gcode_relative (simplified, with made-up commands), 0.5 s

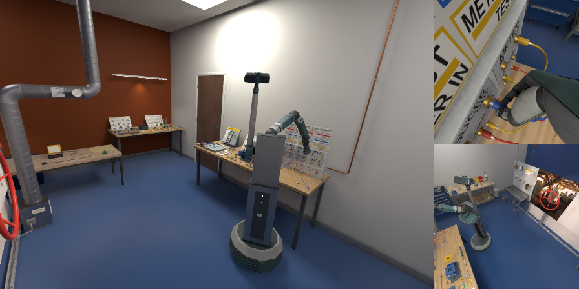R 561 -413 1062, 65 22 -73, -42 -70 -58, 0, tips 16 37 123, 16 60 125, 7 45 62. Base. Camera -1689 20 1711, 92 27 -28, 29 -95 5

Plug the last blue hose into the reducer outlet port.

G91 G1 X3.9 Y-1.6 Z0.6 A0.0 B0.0 C0.0 S0.4
